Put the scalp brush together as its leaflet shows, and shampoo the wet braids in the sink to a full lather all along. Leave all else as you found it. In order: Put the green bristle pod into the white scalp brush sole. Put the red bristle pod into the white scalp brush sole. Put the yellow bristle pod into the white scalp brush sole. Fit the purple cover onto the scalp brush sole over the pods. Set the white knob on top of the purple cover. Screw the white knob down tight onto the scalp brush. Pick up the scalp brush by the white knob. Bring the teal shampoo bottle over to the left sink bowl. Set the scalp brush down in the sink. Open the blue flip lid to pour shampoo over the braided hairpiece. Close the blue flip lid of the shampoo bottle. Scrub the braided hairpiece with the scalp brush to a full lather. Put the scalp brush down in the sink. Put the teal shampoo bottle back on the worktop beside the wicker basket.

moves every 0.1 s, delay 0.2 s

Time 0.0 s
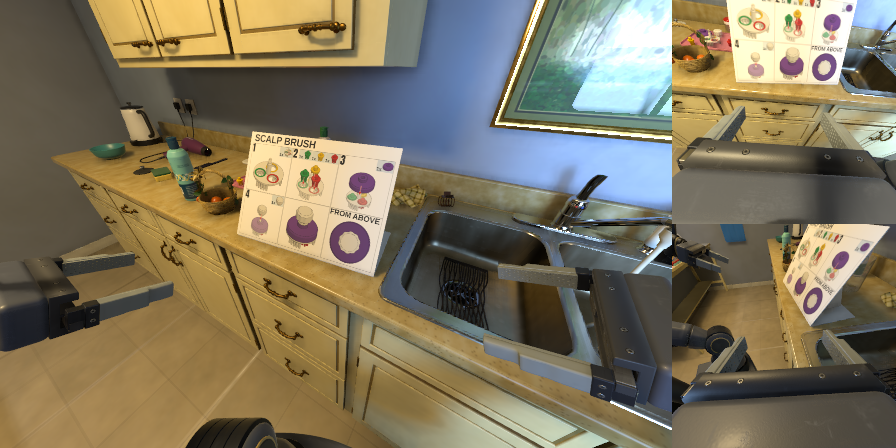C535 R548558293426538556559496580110e588557185 L431562309549544575585496447110e438569204 E521535

hold
R500499500 L500499500
R500496500e500496500 L500496500e500496500
R500491501e500491500 L500491501e500491500
R500486501e500486500 L500486501e500486500
R500483501e500482500 L500483501e500482500
R500479500e500479500 L500479500e500479500
R500475500e500477500 L500475500e500477501
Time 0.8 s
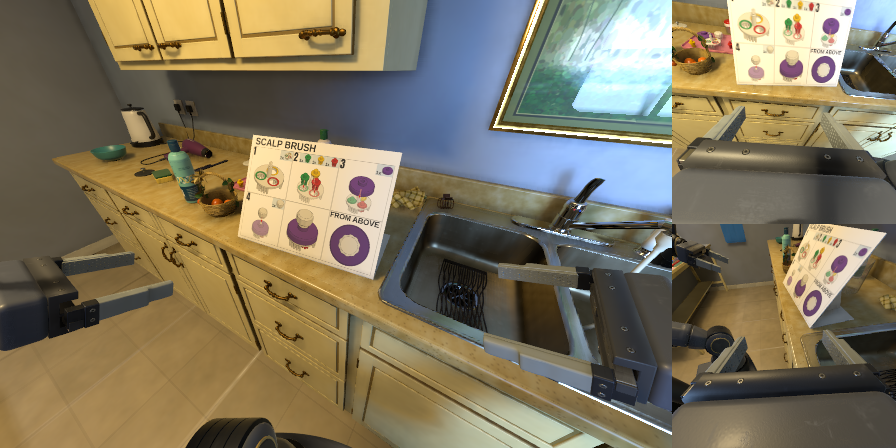C535 R548558293426538556559496580110e588557185 L431562309549544575585496447110e438569204 E521535

R500473500e500477501 L500473500e500476502
R500474501e500477501 L500474501e500476501
R500477501e500477501 L500477501e500477500
R500478501e500478500 L500478501e500478500
R500479500e500478500 L500479501e500479500
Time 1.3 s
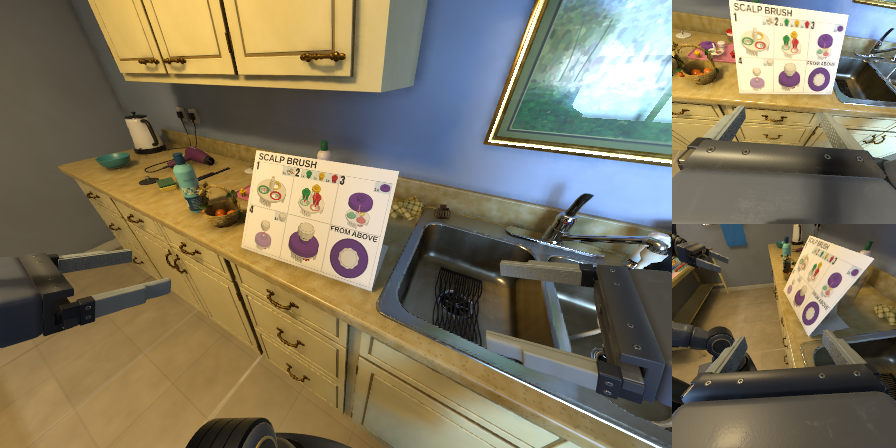C535 R548556293426538556559496580110e588557186 L431561309549544575585497447110e438568204 E521535

R500479500e500479500 L500479501e500479500
R500478501e500479500 L500478500e500479500
R500478501e500478500 L500478500e500479500
R500479501e500478500 L500479501e500479500
R500479500e500479500 L500479501e500479500
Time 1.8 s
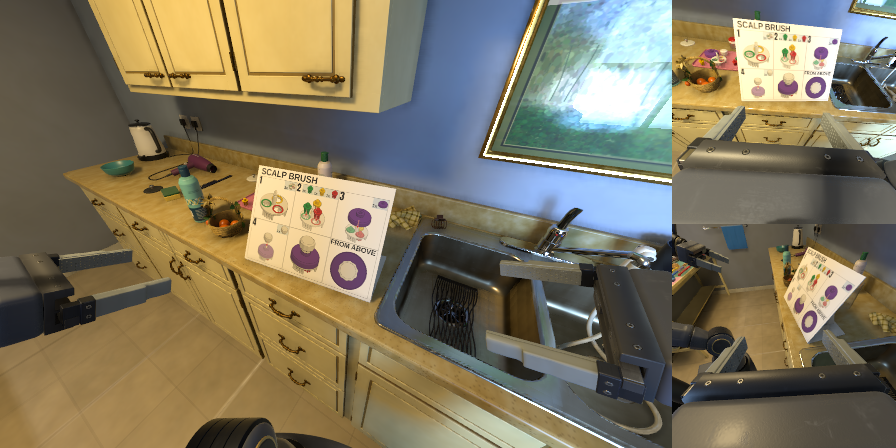C535 R548556293426538556559496580110e588556186 L431561309549544575585496447110e438567205 E521535

R500478500e500479500 L500479501e500478500
R500479501e500479500 L500479500e500479500
R501481501e500479500 L500480500e500480499
R501479501e500478500 L501478500e500478500
R500478500e500478500 L501478501e500478500
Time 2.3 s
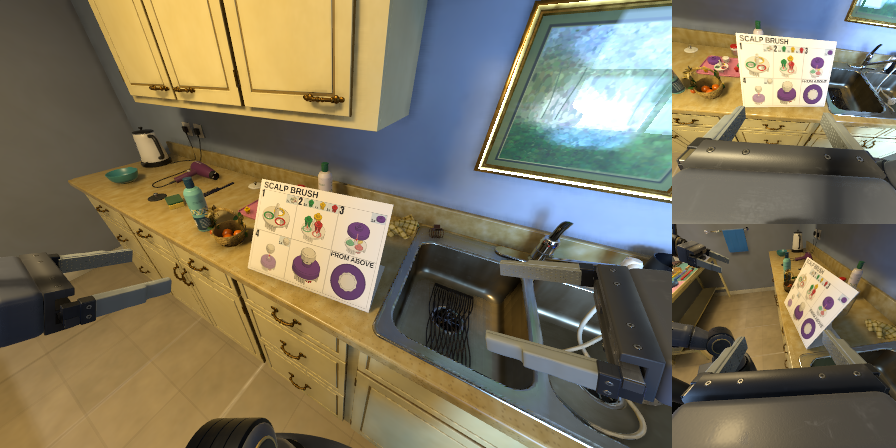C535 R548556293426538556559496580110e588557186 L431561309549544575585496447110e438568205 E521535

R500476500e500478500 L500477501e500477501
R500478501e500478500 L500478501e500478500
R500479501e500478500 L500479501e500478500
R500478501e500478500 L500478500e500478500
R500478500e500478500 L500478500e500478500
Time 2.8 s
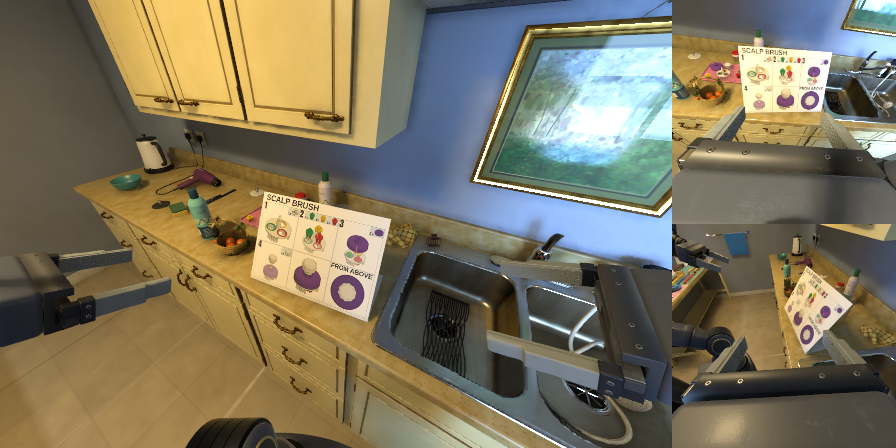C535 R548556293426538556559496580110e588557186 L431561309549544575585496447110e438568205 E521535

R500478500e500478500 L500478501e500478500
R500478501e500478500 L500478501e500478500
R500478501e500478500 L500479501e500479500
R500478501e500478500 L500478500e500478500
R500480500e500479499 L500480500e500479499
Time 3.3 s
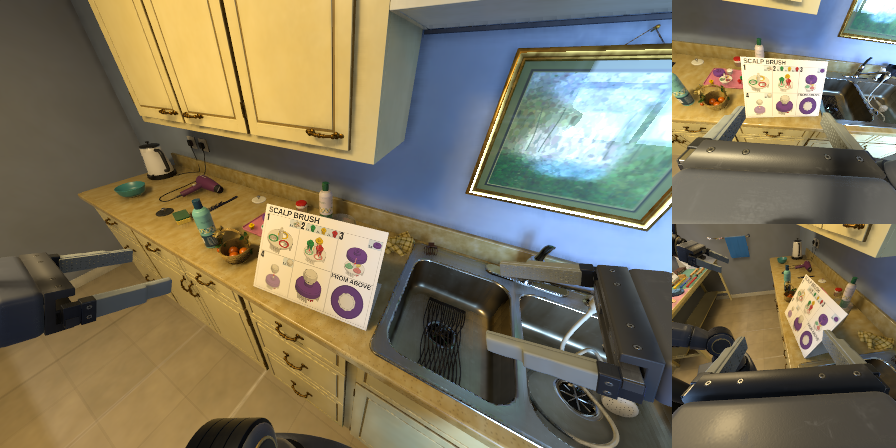C535 R548557293426538556559496580110e588556186 L431561309549544575585496447110e438567205 E521535

R500482500e501479499 L500482501e500480499
R500487501e501482499 L500487501e499483498
R500490501e500487499 L500490501e500488499
L500495500
hold
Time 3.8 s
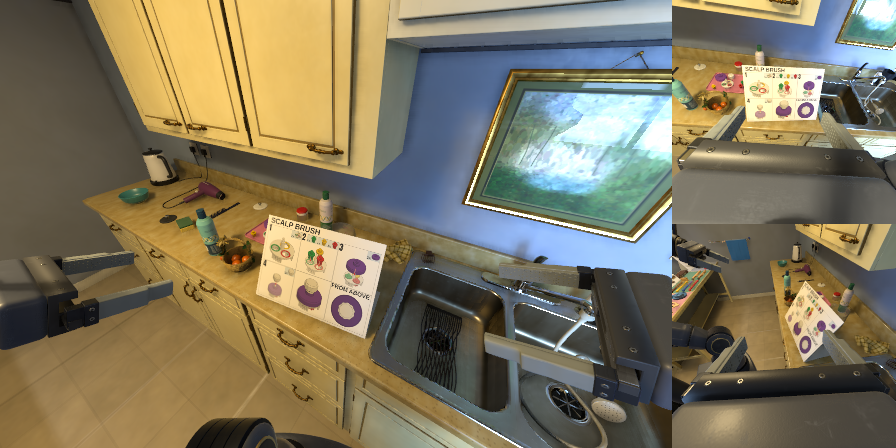C535 R548558293426538556559496580110e588557185 L431562309549544575585496447110e438569204 E521535

hold
hold
hold
B500502499
B498506497
B497511494
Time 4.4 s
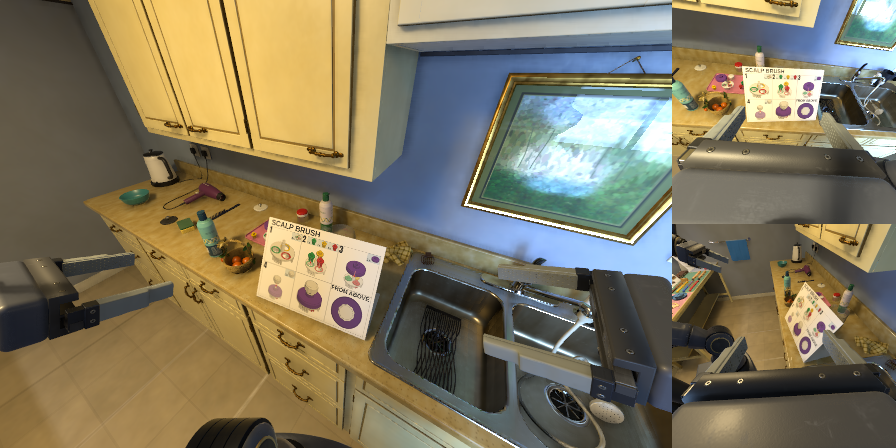C535 R548558293426538556559496580110e588557185 L431563309549544575585496447110e438569204 E521535

B495516492
B494522489
B492528486
L498500501 B492532483
B490537481
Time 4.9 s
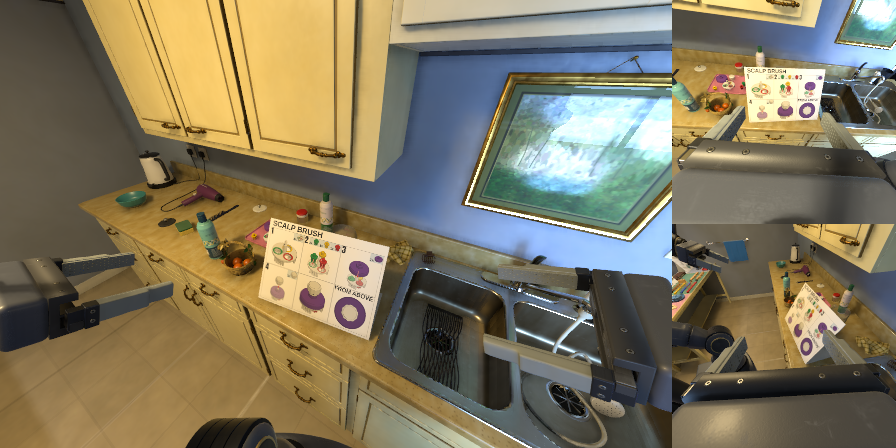C535 R548558293426538556559496580110e586557185 L431562309549544575585497447110e436569204 E521535

B489543478
B488546477
B487551475
B486555472
B485559469
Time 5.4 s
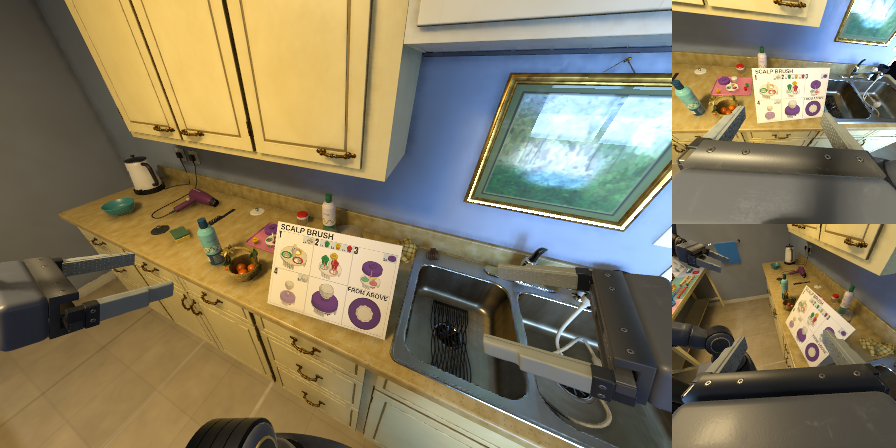C535 R548558293426538556559496580110e588557185 L431562309549544575585497447110e438569204 E521535

B484562468
B483566467
B483569465
B483570464
B482572464
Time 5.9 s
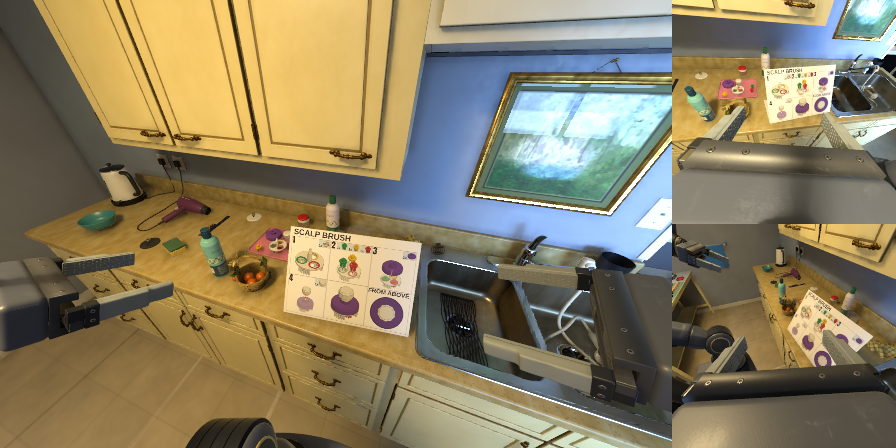C535 R548558293426538556559496580110e587557185 L431562309549544575585497447110e437569204 E521535

B481574463
B481575462
B481575461
B481576461
B482576462
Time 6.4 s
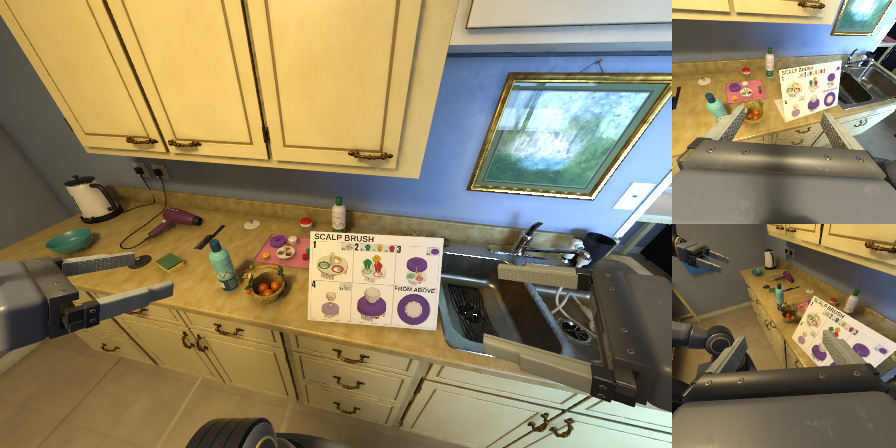C535 R548558293426538556559496580110e588557185 L431562309549544575585496447110e438569204 E521535

B482576462
B482574462
B481573462
B482573463
B483568466
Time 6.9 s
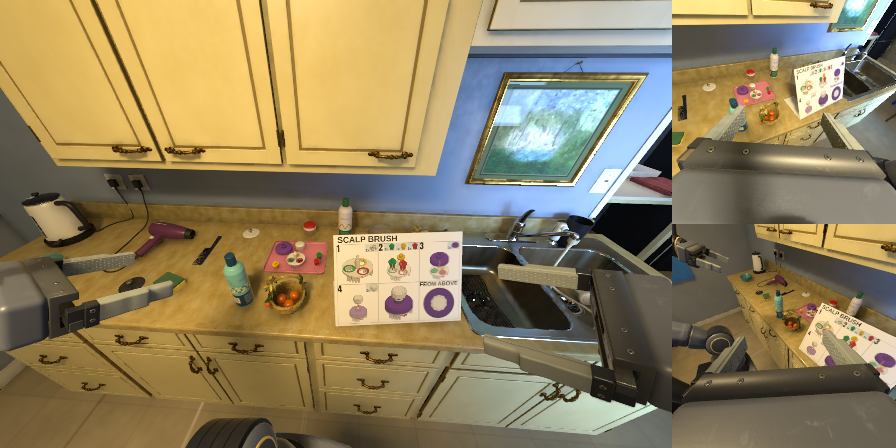C535 R548558293427538556559496580110e588557185 L431562309549544575585496447110e438569204 E521535

B483568466
B484564468
B484562469
B485558470
B486554472
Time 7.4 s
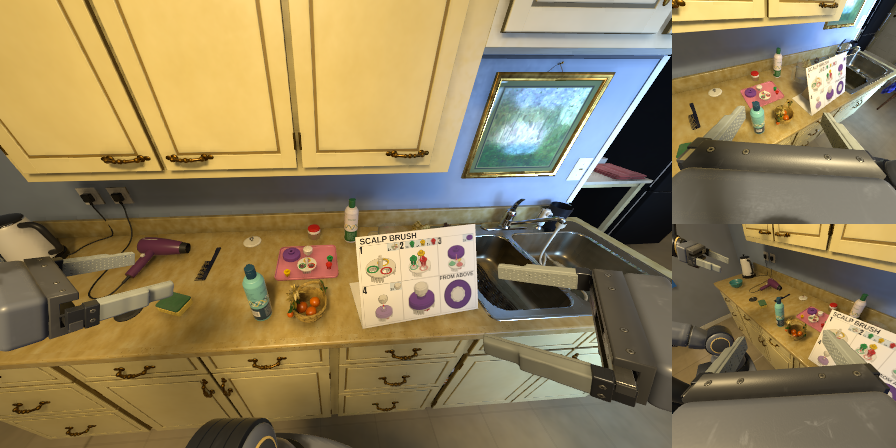C535 R548558293426538556559496580110e588557185 L431562309549544575585496447110e438569204 E521535

B488548475
B488546477
B489540480
B490536482
B492530484
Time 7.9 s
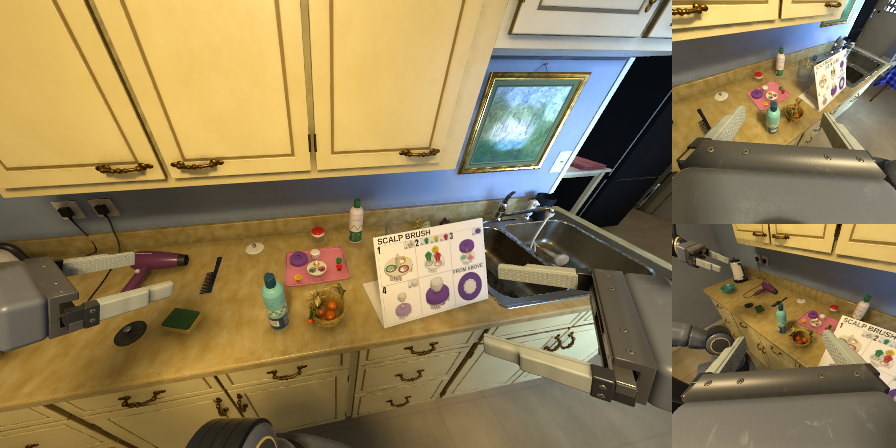C535 R548558293427538556559496580110e586557185 L431562309549544575585496447110e436569205 E521535

B493526486
B495520490
B496515493
B498509495
B499504498
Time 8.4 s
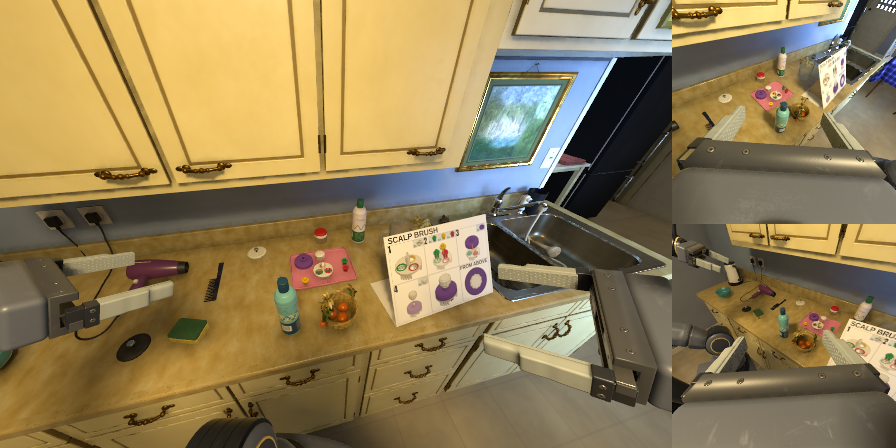C535 R548558293427538556559496580110e589557185 L431563309549544575585496447110e438569204 E521535

hold
hold
hold
hold
E501502
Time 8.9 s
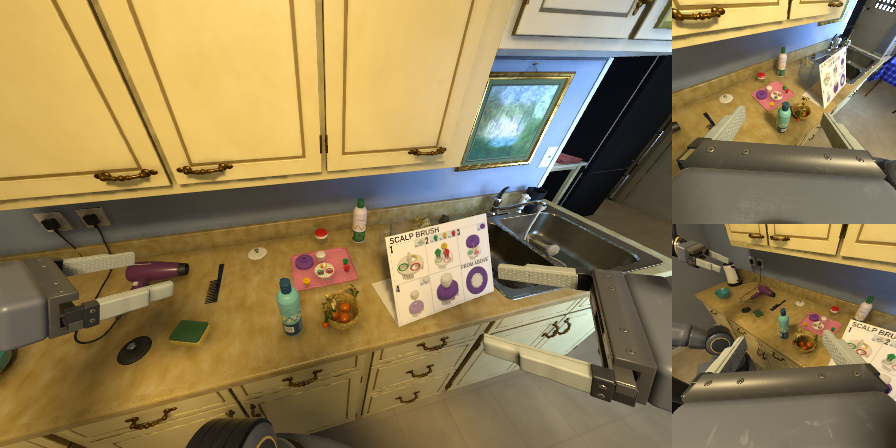C535 R548558293426538556559496580110e588557185 L431562309549544575585496447110e438569204 E521535

E506515
E514534
E520547
E518541
hold
hold
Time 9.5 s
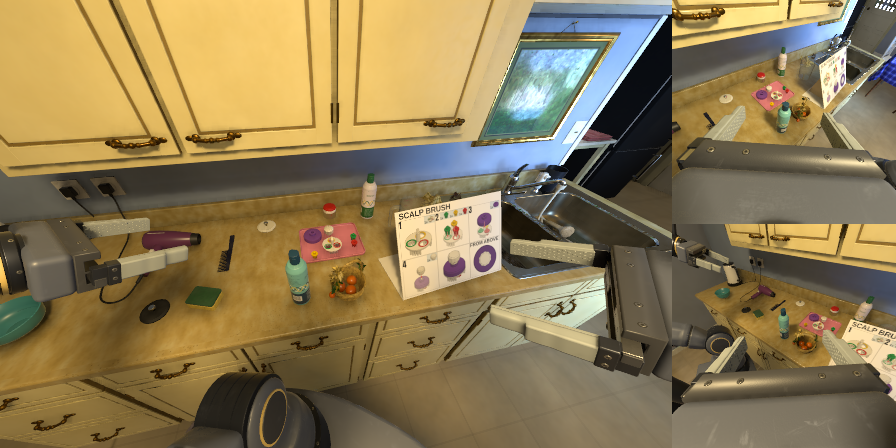C542 R551555291430538560564496577110e585555182 L436560314553544572582496442110e437566209 E524542

hold
hold
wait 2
L505511513499500501500
L510523527498500502500
L514534539496500503500
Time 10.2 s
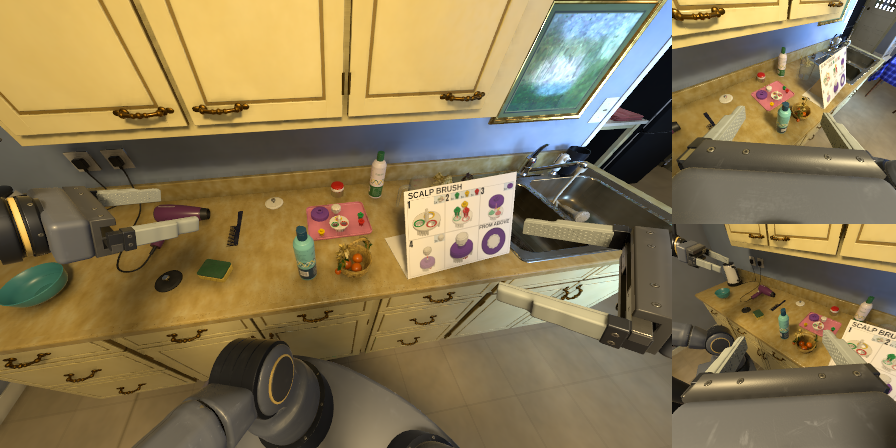C546 R553554291431538562566496575110e584553180 L438558317555544571580496440110e436565211 E525546

L516539545495500503500
L517541548495499504500e488479529
L517542548496499504500e487478534
L518543549496500504500e488475542
L518541549496500504500e490474550
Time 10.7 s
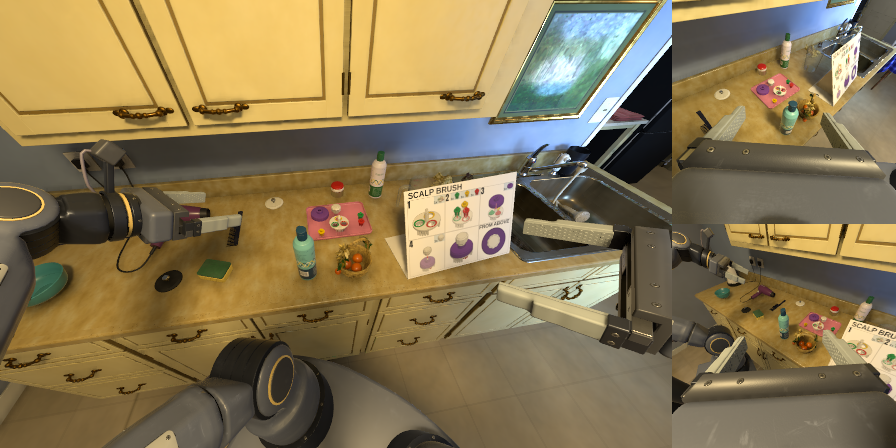C546 R553554291431538562566496575110e584553180 L445575335552551568580496441110e432557221 E525546

L519540551495501505500e492474559
L519539551495502505500
L519538551495503505500
L519536550495503505500
L520537551495503505500
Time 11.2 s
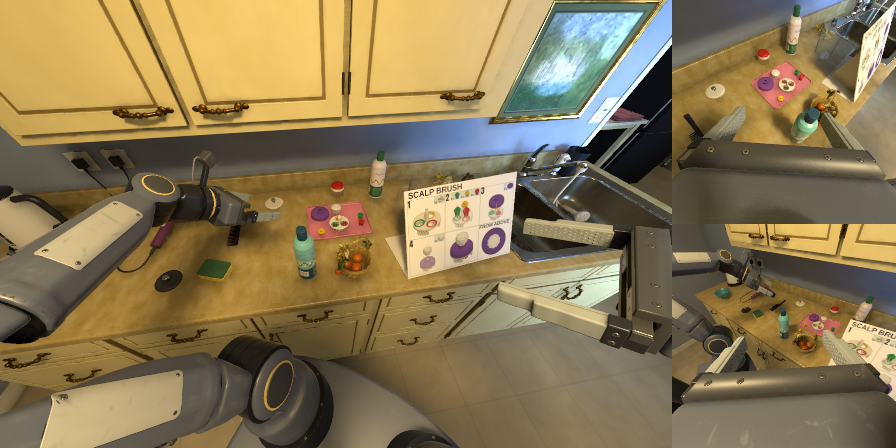C546 R553554291431538562566496575110e584553180 L455596361549561562579498439110e428544248 E525546

L520538552495503505500
L519537551495503506500
L520537550495502506500
L525536544494500506500
L532535536493498506500
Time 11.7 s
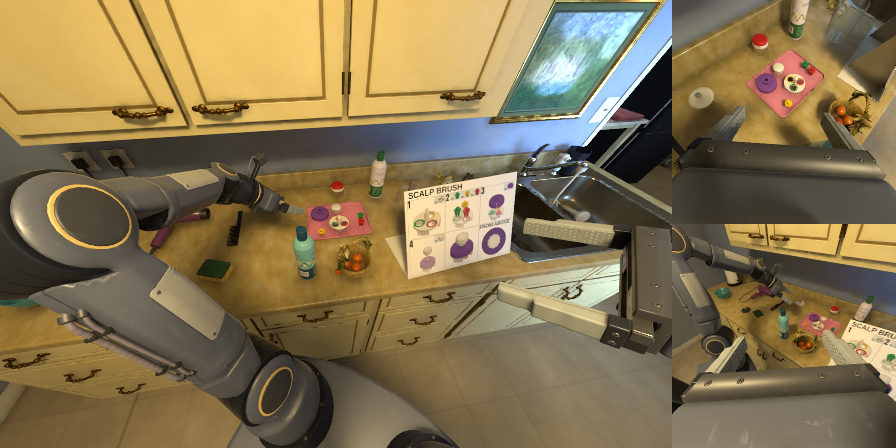C546 R553554290431538562566496575110e584553180 L464614384548570553576498435110e440537287 E525546

L541532527492495508500
L545530519491493509500
L541523512492493507500
L531516507494494505500
L516508503497496503500
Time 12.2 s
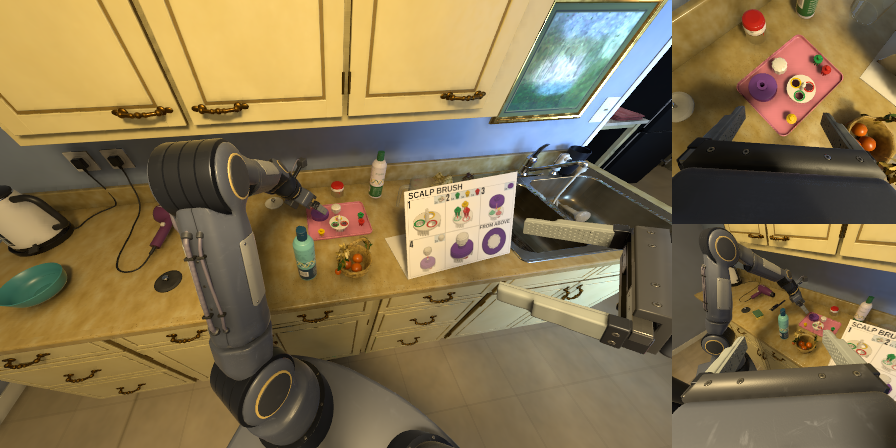C546 R553554290431538562566496575110e584553179 L482634404535583543578499438110e460542312 E525546

L506503501
hold
L500499499500500500500
L499499499
hold
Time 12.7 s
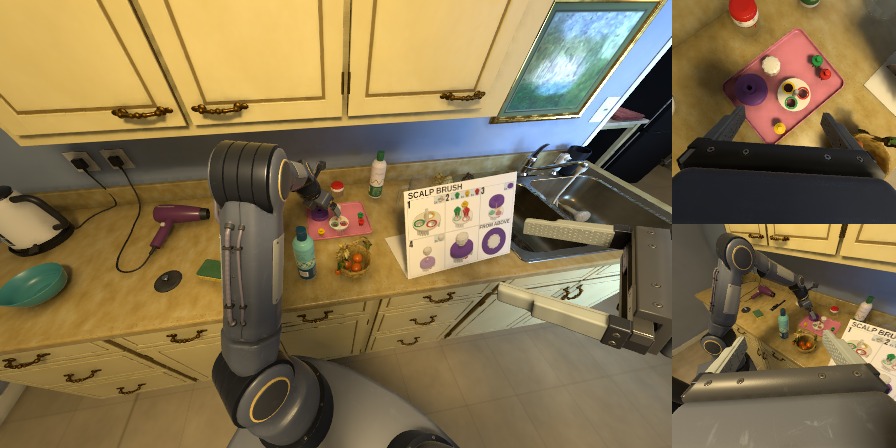C546 R553554290431538562566496575110e584553179 L491638406528587540582500443110e471545317 E525546

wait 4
L499498498
hold
hold
hold
L513504506499500501460
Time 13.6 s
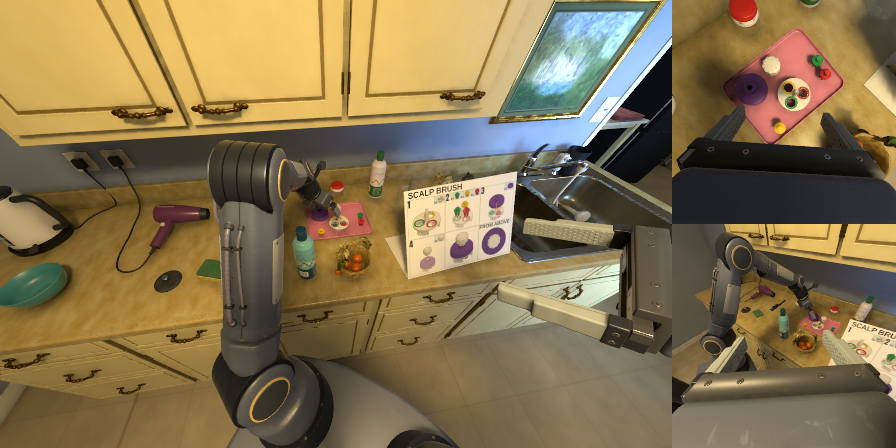C546 R553554290431538562566496575110e584553180 L490638406528587540582500443110e471545316 E525546

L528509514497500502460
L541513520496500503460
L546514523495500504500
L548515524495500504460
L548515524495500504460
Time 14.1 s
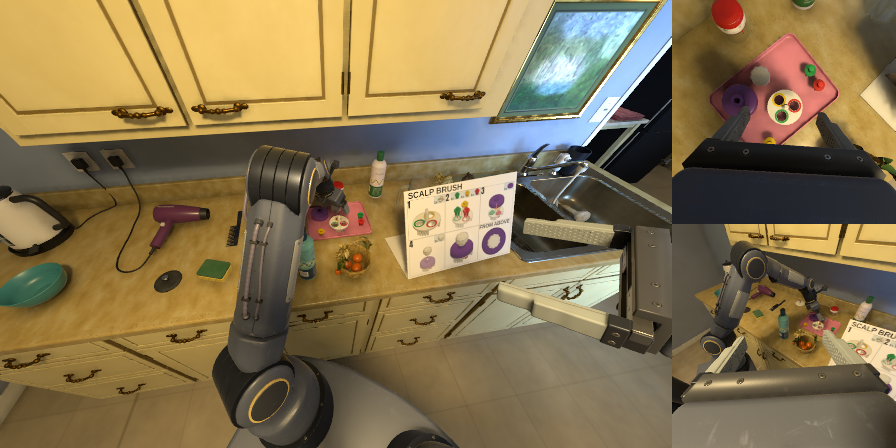C546 R553554290431538562566496575110e584553179 L503642412525590535582500443089e480550321 E525546

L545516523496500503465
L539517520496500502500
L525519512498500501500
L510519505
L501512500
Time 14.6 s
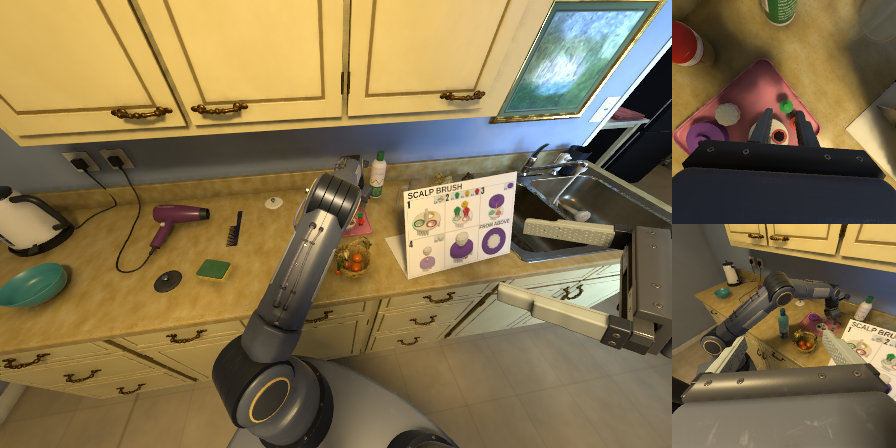C546 R553554290431538562566496575110e584554179 L524650423519594528582500443032e498570333 E525546

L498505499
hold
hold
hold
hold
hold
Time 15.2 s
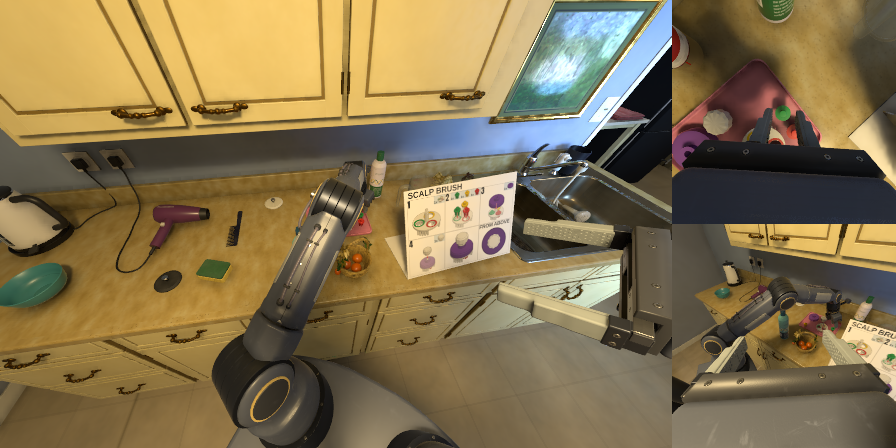C546 R553554290431538562566496575110e584554179 L527656424519594528582500443032e500574335 E525546

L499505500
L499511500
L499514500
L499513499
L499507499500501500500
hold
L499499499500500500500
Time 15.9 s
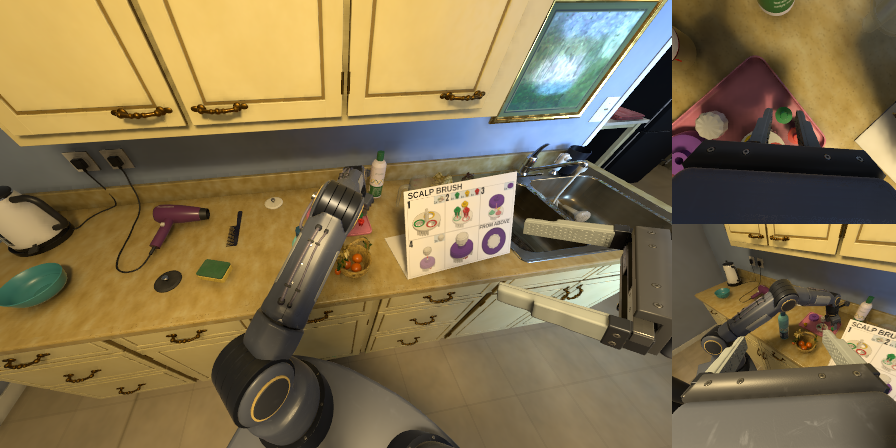C546 R553554290431538562566496575110e584553179 L526661424519594527582500443032e500577337 E525546

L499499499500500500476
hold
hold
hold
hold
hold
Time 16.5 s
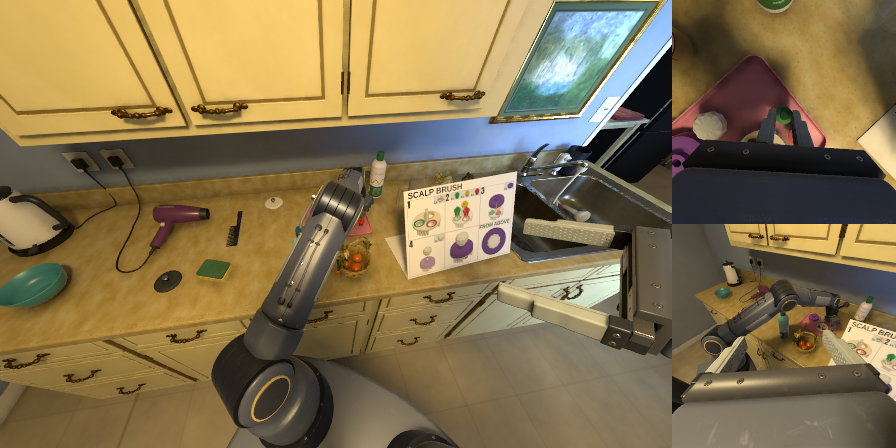C546 R553554290431538562566496575110e584554179 L526662424519594527581500442021e500577337 E525546

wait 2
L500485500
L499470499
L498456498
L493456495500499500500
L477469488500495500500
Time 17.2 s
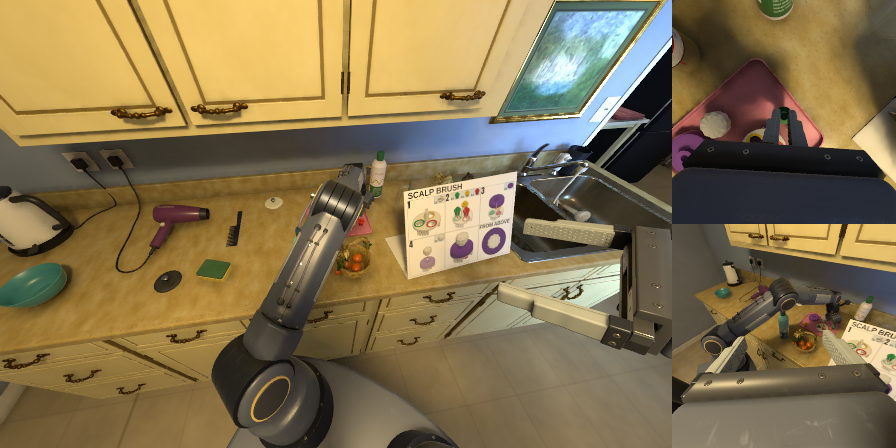C546 R553554290431538562566496575110e584553179 L527658424519594527582500442011e500575336 E525546

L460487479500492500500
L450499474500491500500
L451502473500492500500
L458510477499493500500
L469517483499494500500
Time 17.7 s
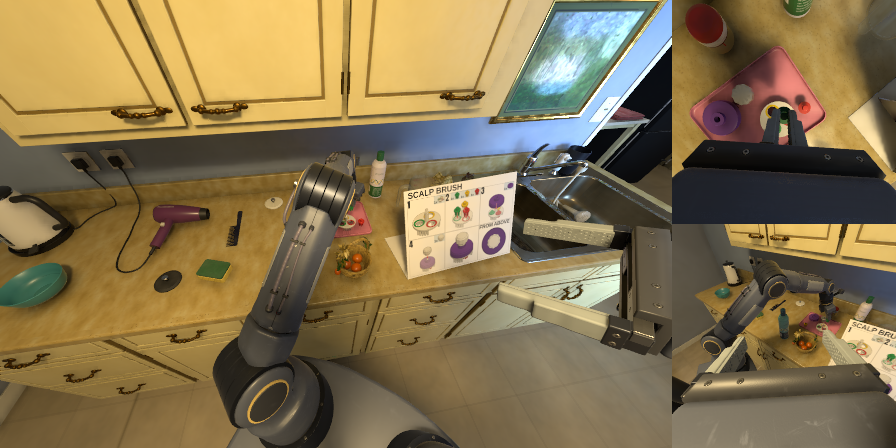C546 R553554290431538562566496575110e584554179 L513644417517594529587500450011e494560327 E525546

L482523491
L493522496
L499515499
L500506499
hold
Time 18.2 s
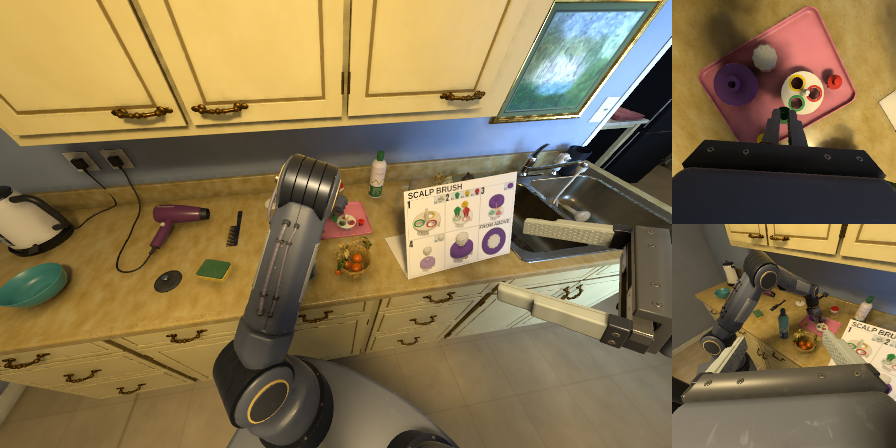C546 R553554290431538562566496575110e584553179 L499653410514594530590500457011e489556326 E525546

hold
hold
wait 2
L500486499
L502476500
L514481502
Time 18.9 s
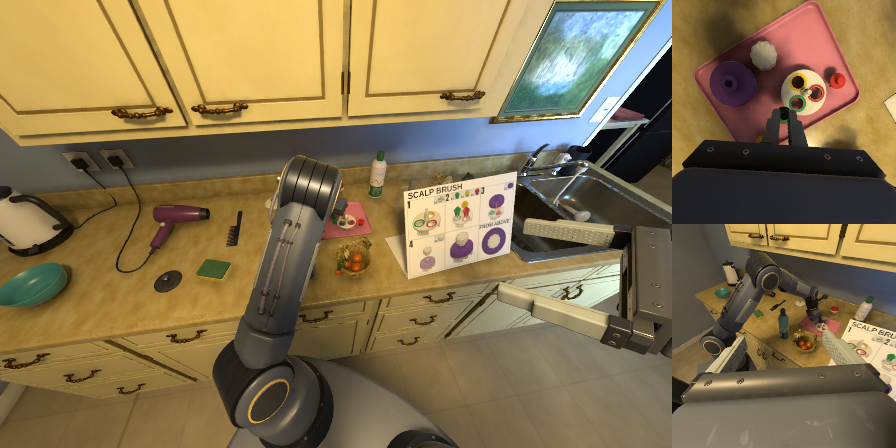C546 R553554290431538562566496575110e584553179 L499654410514594530590500457011e489557326 E525546

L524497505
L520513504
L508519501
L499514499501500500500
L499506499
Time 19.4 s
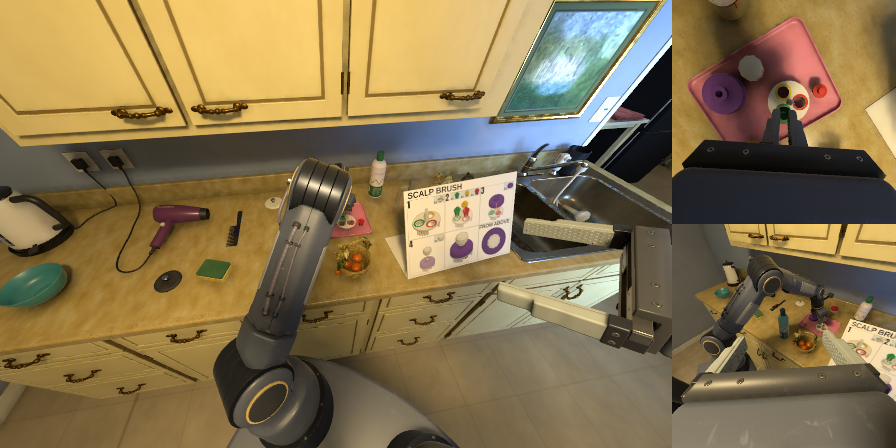C546 R553554290431538562566496575110e584553179 L507652411514595529590500457011e493558325 E525546

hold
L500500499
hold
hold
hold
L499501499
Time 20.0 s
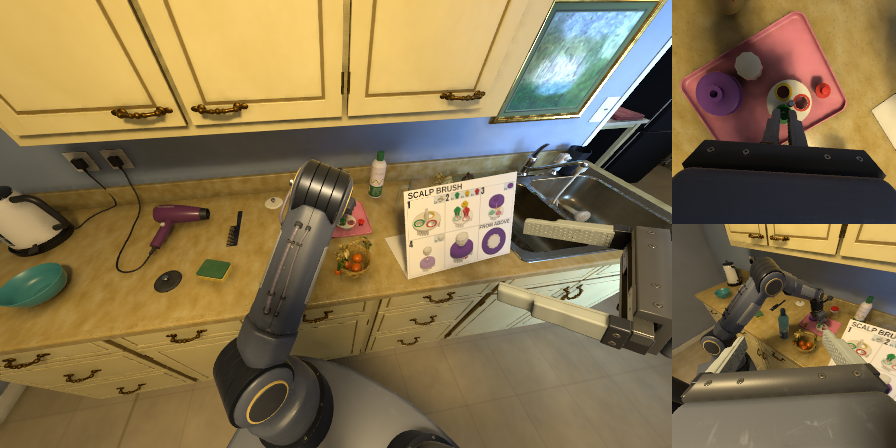C546 R553554290431538562566496575110e584553179 L507655411514594530590500457011e494559326 E525546

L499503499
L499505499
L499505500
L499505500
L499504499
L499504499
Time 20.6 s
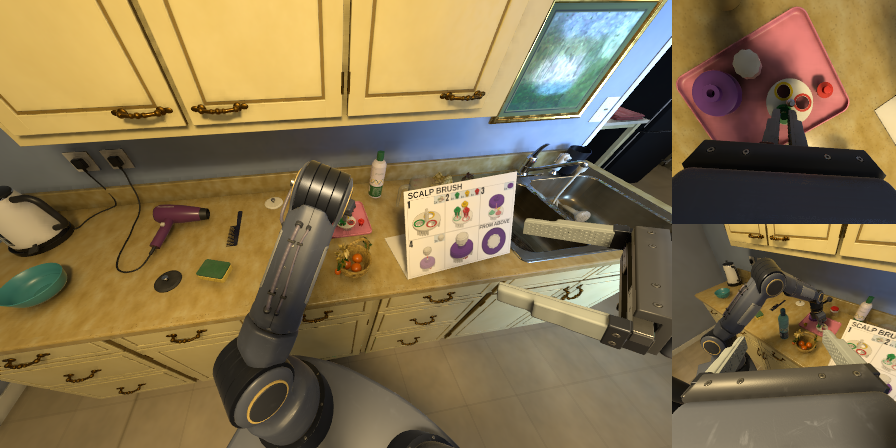C546 R553554290431538562566496575110e584553179 L507657412514594530590500457011e494560327 E525546

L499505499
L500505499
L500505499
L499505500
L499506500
